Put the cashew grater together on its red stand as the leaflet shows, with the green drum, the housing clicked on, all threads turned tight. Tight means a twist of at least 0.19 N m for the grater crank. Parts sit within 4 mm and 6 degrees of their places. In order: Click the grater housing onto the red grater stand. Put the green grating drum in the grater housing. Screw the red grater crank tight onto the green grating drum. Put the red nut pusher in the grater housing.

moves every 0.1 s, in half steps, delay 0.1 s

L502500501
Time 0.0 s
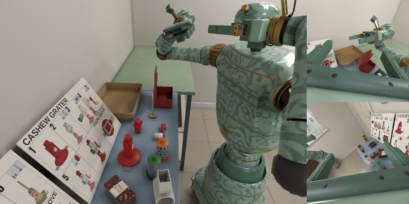C532 R516542424467515407414535536110e515584524 L548526393433509574575507566110e573579311

R502498501 B501503495
R502498501 B502511483
B504521467
B506531453
B508538442
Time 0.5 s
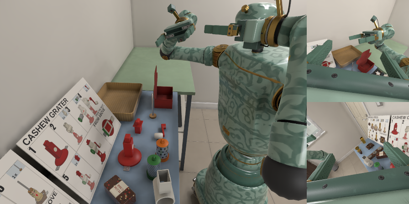C532 R516542426458514410417535544110e524584525 L545526392441509580580507559110e561579307

B509541435
B509542434
B509541436
L501498498 B508536444
B506528456
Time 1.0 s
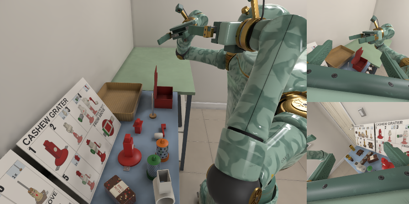C532 R516542429438515423430535563110e547584524 L536526389461509592592506538110e532579304

B504519470
B502509487
hold
hold
L479526485494486488460 B500500500
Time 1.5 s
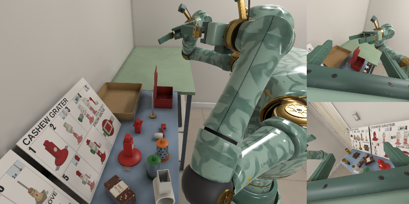C532 R516542431434515426434535566110e552584523 L534526389467509594594506533110e525579304

L456556465486470475460
L444576451482462467460
L440586446479456462500
L446594442477452461500
L452598440477452461500
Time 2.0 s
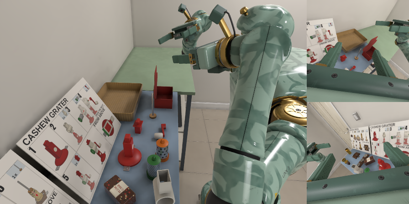C532 R516542431434515426434535566110e552584523 L519547376443538573575488565070e537580289

L460604436478454459500
L467610433478454459500
L474612434477454461500
L484612434476454462500
L493612435477456463500
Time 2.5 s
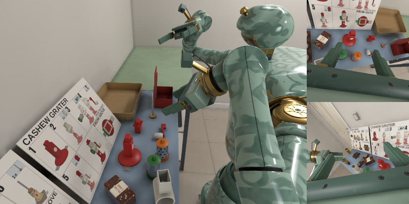C532 R516542431434515426434535566110e552584523 L510578359440572535534483592068e548579280

L498614436480458463500
L504614438482460464500
L510610440479462467500
L512596447481466471500
L508574459487472478500
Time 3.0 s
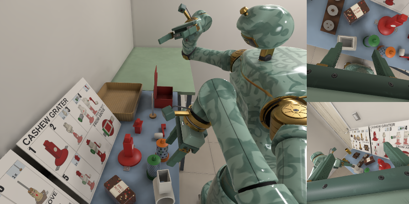C532 R516542431434515426434535566110e552584523 L511608342460592501494496600068e554583277

L505542476492484487500
hold
hold
hold
hold
hold
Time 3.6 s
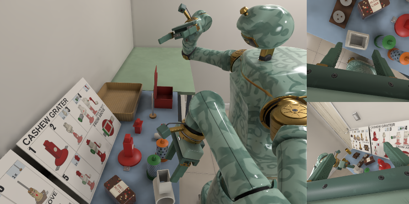C532 R516542430434515426434535566110e552584523 L511614339466594496487500599068e554584277

L491526498
L480550497
L476556495501500498500
L480552497
L484544498
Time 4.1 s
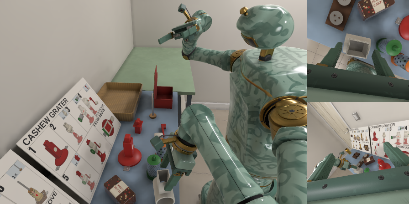C532 R516542430434515426434535566110e552584523 L506625338467594496487500599068e555588277

L488532499
L496516499
L500504500
hold
L500500500500500500460
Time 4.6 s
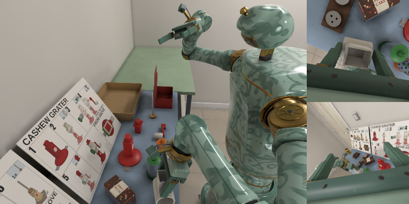C532 R516542431434515426434535566110e552584523 L505630338467594496487500599068e556590277

L500500500500500500460
L502500501500500500460
L503498500500500500490
L503494500500500500490
L500470500500500500490
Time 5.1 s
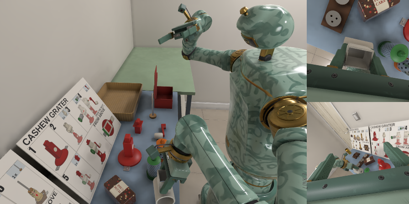C532 R516542430434515426434535566110e552584523 L505630338467594496487500599046e556590277

L500442500
L500430500
L500436500
L500462500
hold
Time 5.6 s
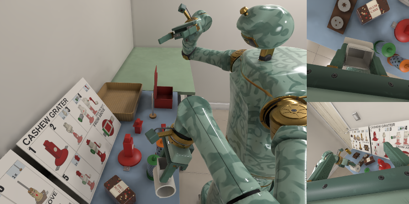C532 R516542431434515426434535566110e552584523 L505615338467594496487500599046e552585278

hold
hold
L491472526499504502500
L480446555500508503500
L469432579502512501500e421456556
L464432593500514500500e421436566
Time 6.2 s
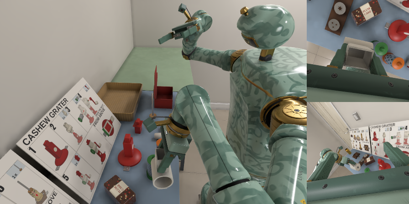C532 R516542430434515426434535566110e552584523 L502608346466594497491500600046e541580286

L460442602500516503500e426440577
L458460608500518503500e431458586
L463480597502516501500
L470494577503514502500
L483500543
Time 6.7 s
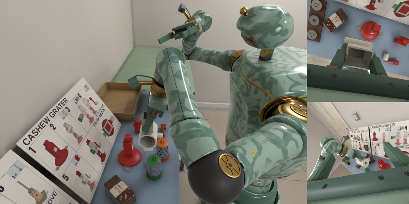C532 R515542431434515426434535566110e552584523 L491596373466594502506500600046e524570307

L495500514
hold
hold
L476498512
L452498524
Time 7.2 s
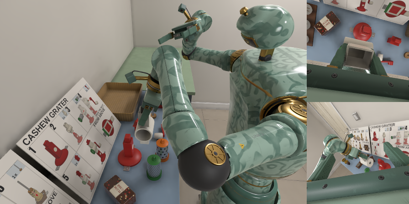C532 R516542430434515426434535566110e552584523 L489596377465594504508499600046e522570310

L443500530500502497500
L440500530
L448504526
L459510522
L476516512
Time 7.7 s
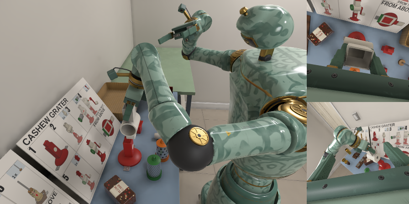C532 R516542431434515426434535566110e552584523 L474597385467594503509499600046e518570320

L492520504
L500520500
L503518500e502502494
L503512500
hold
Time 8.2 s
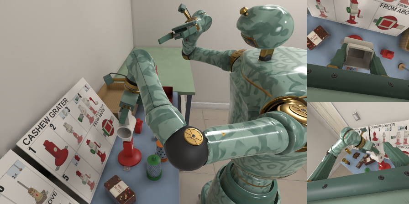C532 R516542431434515426434535566110e552584523 L471603386466594504509499600046e518572320

hold
L501498498501500498500
hold
hold
L502498501
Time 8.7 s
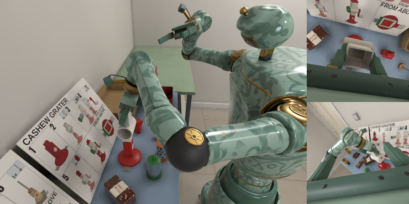C532 R516542431434515426434535566110e552584523 L471603385467594504509499600046e518572320

hold
L503500500
L503504500
L503508500
L502510501
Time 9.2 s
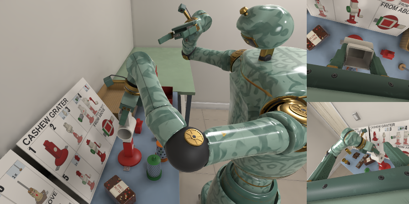C532 R516542431434515426434535566110e552584523 L471604386466594504509499600046e518573320

L502510501
L501514498
L501520498
L500524500
L500528500
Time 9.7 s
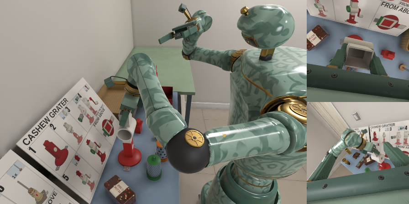C532 R516542431434514426434535566110e552584523 L471605386466594504509499600046e518573320

L503532500
L501500498
hold
hold
hold
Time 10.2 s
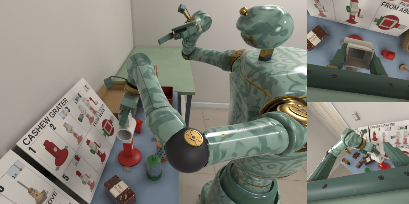C532 R515542431434515426434535566110e552584523 L471605386466594504509499600046e518573320

hold
hold
L503496500
L503494500
hold
hold
L503498500500500500500
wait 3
R497544468514498495460 L503498500500500500523
R492588434527494487460 L503492500
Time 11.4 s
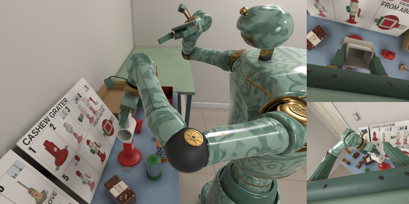C532 R515543430434516427434534567110e551584522 L471605386466594504509499600046e518573319

R491602421531492485470 L514464498500500497500
R491604424532494487500 L522432497
R493604425534494488500 L521406498
R493604425533494485500 L516392499
R491604424533494485500 L508384499
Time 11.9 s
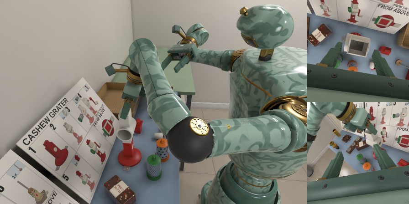C532 R512572408443546432433522571068e539582507 L475588385467594504509499600069e520559321

R491604424532492487500 L504378498
R492604427532492487500 L503376500
R492602427533494485500 L504382501
R492602427533494485500 L507422500499500502500
R492602427532494487500 L508474499
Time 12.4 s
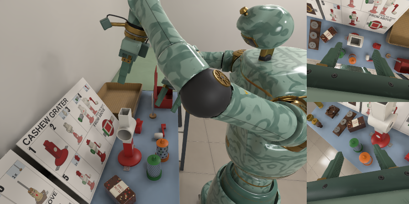C532 R509601388455572447431510572068e529581484 L477556385467594504509499600069e527539329

R492600427532494487500 L504526498
R492590434530494487500 L502556497e482542477
R497552460518496493500 L501542498e483538485
R501516488 L502514501e492516497
hold
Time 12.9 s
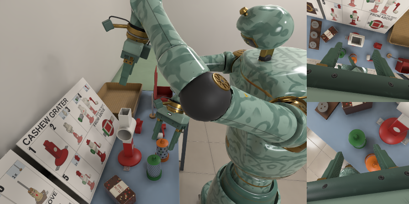C532 R506622372465587464428500569068e527582464 L477563384467594504509499600069e524545326

R502498501
hold
hold
R501498498
R502498497 L503498500
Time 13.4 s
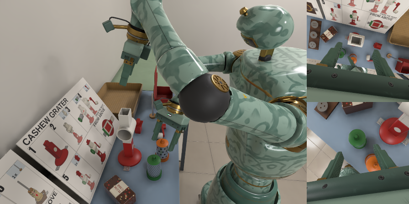C532 R506622372465587464428500569068e527583464 L477563385467594504509499600069e524545326

hold
hold
hold
R493520492
R483542483
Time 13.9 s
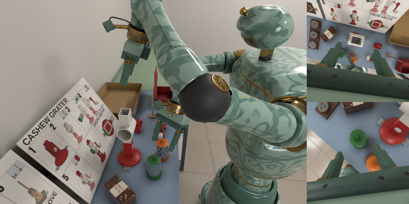C532 R506622372465586464428500570068e527584463 L477563385467594504509499600069e524545326

R478550479
R478550479
R480546480
R483540483
R488532486
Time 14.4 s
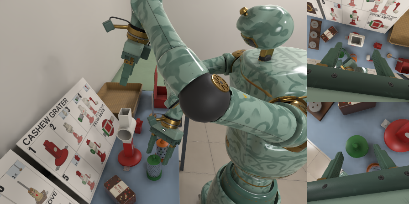C532 R500636366465587464428500570068e528592458 L477563385467594504509499600069e524545326

R491526488
R495514494
hold
hold
R502498501500500500460
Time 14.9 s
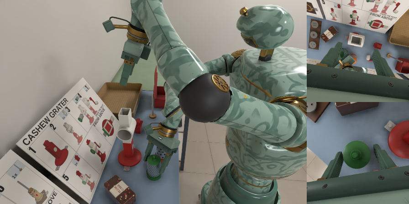C532 R498641364465587464428500569068e529594456 L477563385467594504509499600069e524545326

R502498501500500500460
R500498500500500500460
R500498500500500500490
R503494500500500500490
R503468500500500500490
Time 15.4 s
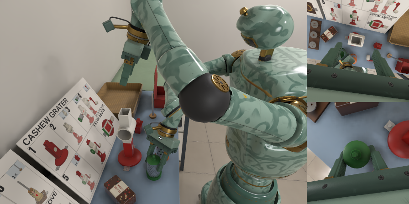C532 R498641364466587464428500569048e528594456 L477563385467594504509499600069e524545326

R500442500
R500432500
R503436500
R503462500
R500486500
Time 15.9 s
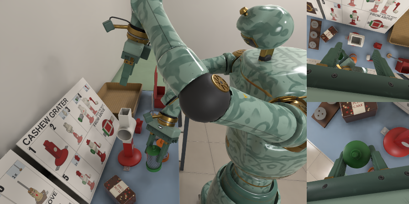C532 R499626364466587464428500570048e527585456 L477563385467594504509499600069e524545326

hold
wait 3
R502500501
R503500502
hold
hold
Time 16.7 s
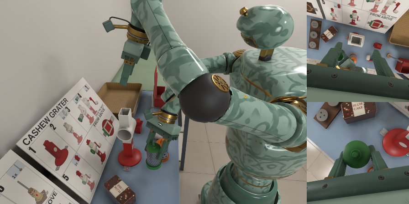C532 R499626364466587464428500569048e527585456 L477563385467594504509499600069e524545326

hold
R507482515479506495500 L518520493522492487507
R513468530457512488500 L534542488545484473500
R513464537446514482500 L539548484551482468500
R513460540443516483500 L539546484552482466500
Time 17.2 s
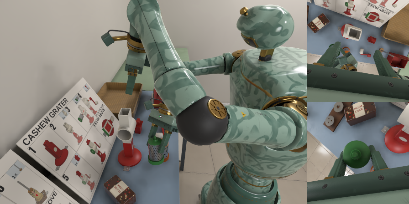C532 R500620370468577445434524571048e528594470 L483570383480595526498473596076e522559316

R515456541443516483500e537592582 L539544484552482466500
R515454541443516483500 L539544484552482466500
R512456541443516483500 L539544484552482466500
R511456543441516482500 L537542483552482466500
R511452546440514483500 L537540483552482466500
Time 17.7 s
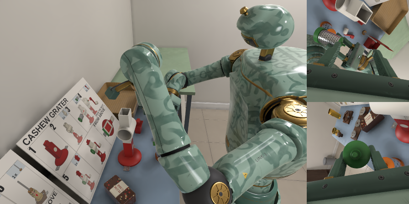C532 R503608382467544416452569555048e541618489 L493582379499574567468436570076e528591301

R511452546442514484500 L537540483552482466500
R511454543445516484500 L536538482552484466500
R509460539451514486500 L533538482552484466500e579618494
R504474525469508492500 L531538481552484466500e588618508
R501490508 L530536480552484466500e596610519
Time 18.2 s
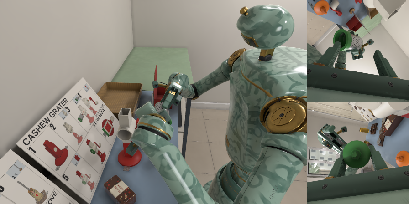C532 R506598392460508409467591523048e558636493 L502593374502533595438427527076e549624297

L529534477551482468500e603604532
L531536475551482468500
L528536476551484468500
L525534476548484468500
L516522485531490481500
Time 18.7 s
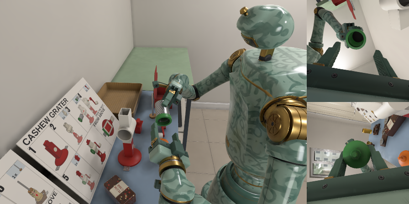C532 R506598392460508409467592522048e558636493 L509603367488487598417448483076e578648309

hold
hold
hold
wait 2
L502498501
L502498504
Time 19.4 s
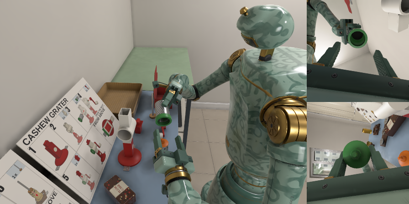C532 R506598392460508409467592522048e558636493 L510604366487482597416450479076e581649311

hold
hold
hold
L497494528
L491492556503500500500
L489490562e477512535
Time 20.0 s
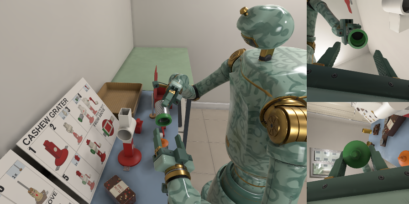C532 R506598392460508409467592523048e558636493 L509603371487482597416450479076e579650314

L492490554e478510533
L495492541500500500500
L497494528502500501460
L499496514500500500460
L501498506500500500460
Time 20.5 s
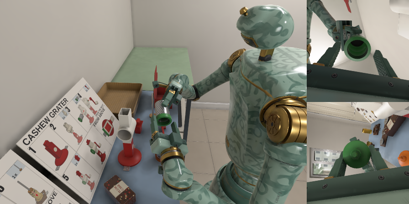C532 R505598393460508409466592522048e558636493 L507601383487481597416451479057e575652320

L500498503500500500490
R502500497501500498519 L502498501500500500490
L502498501500500500490
R501500498
R502500501
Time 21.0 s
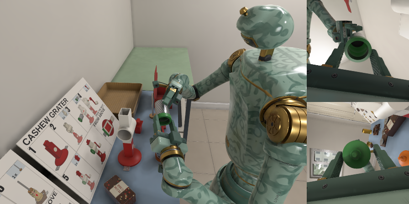C532 R506598392460508409467592523067e558636492 L508601383487481597415451479057e575652320

R504500505 L499500494
R514498528 L492506464496502499500
R524498552502496501500 L482514430492506501500
R526510556515486506500 L472520407487508500500
R520524550529474514500 L460524399486508499500e470454433
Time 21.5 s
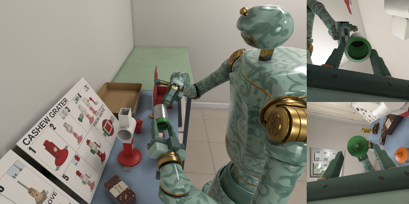C532 R509598400462510408466591524067e562633503 L505604372490485598415450484057e572647309

R512534531537466517500 L441528404484510501500e450444440
R504540515543462519500 L421530419483512500500e428432447
R498542509546460519500 L402530445481510499500e407426468
R497542510546460519500 L391530472480510500500e395424494
R499542512545462520500 L402524495483508500500e402432515
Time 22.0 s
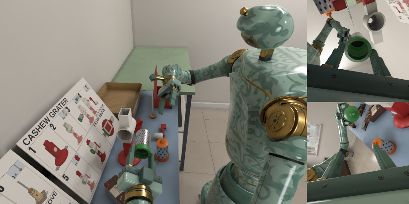C532 R511608406488541410441570540067e552615511 L484612351501500600414448501057e550628300

R498542513545462520500 L424518506487504500500
R496540512546460519500 L459510505
R496540512546460519500 L486502502
R498540513545462520500
R495540516545462520500
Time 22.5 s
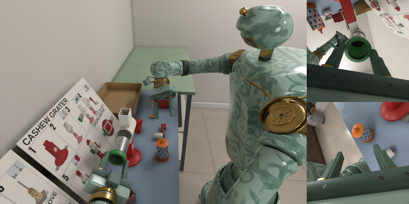C532 R510620409508575434416540536067e540598505 L470615352504508600415448507057e540621303

R493538517546462519500
R490536517546462522500
R490536517545462520500
R490536517545462520500
R490534517545462520500
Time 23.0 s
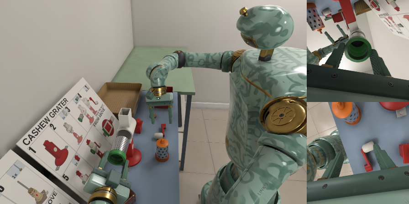C532 R507631414508597475401511512067e531582492 L470615352504508600415448507057e540621303

R491528516540466517500
R494514508524480511500
R499504502
R500500503502500501500
R502498501
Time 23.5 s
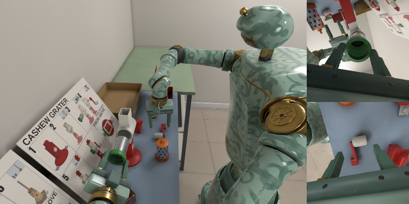C532 R506637416500600500400500494067e529576485 L470615352504508600415448507057e540621303

R501502498 L503498502
R502522497 L505496516
R501544498 L506494532500502500500
R500550500499500502500 L505494534
R501546498 L503496527
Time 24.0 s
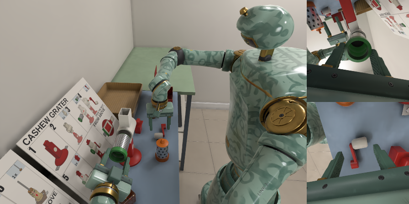C532 R505643416500600500400500494067e529580484 L471615356505508600415448508057e540623305

R501538498 L503498522
R501528498 L503500520
R503514500 L504498515
L504498508
R502500501
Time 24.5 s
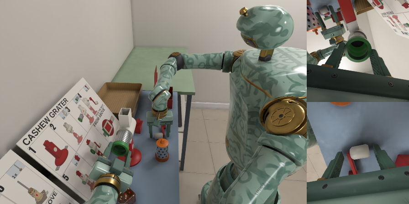C532 R505651416500600500400500494067e529584484 L471614361505509600415448508057e540624306

R500500500500500500460
R500498500500500500460
R502498501500500500460
R503498500500500500490
R503494500500500500490
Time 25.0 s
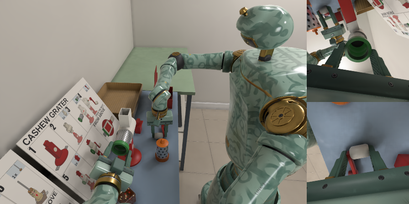C532 R505651416500600500400500494046e529584484 L471615361504508600415449508057e540624306

R500470500500500500490
R500442500
R500430500
R502438501
R500462500
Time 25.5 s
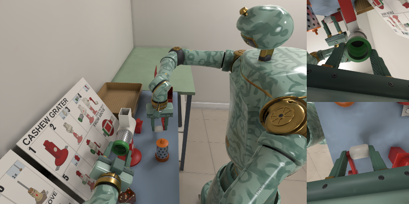C532 R505638416500600500400500494046e529576484 L471615361504508600415449508057e540624306

R501486498
hold
hold
R477482498494526508500 L503498522
R454464496488552513500 L506498546
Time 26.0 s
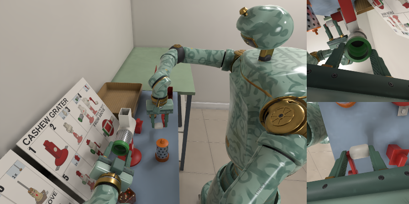C532 R503634415497600498400497502046e529575485 L472615363505508600415449508057e540625307

R445456494485562514500e502504507 L507498555
R443456493485564517500 L508498550
R445456494487562518500 L506498539
R444454496484562518500 L504498528500500493500
R444454496484562518500 L502498514496500455500e492502511
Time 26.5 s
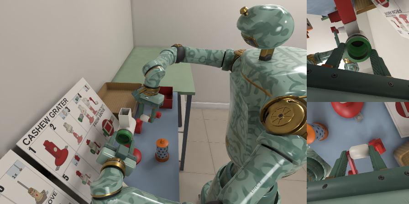C532 R488622414479597490420489559046e529574485 L473615375504509600413451508057e540628312

R444454496485562517500 L502498504492500417500e486494509
R444454496485562517500 L502498501492500400500
R442454497485562517500 L502498501492500397500
R444454498485562517500 L502498501490502396500
R444454498485564517500 L502498501491502394500
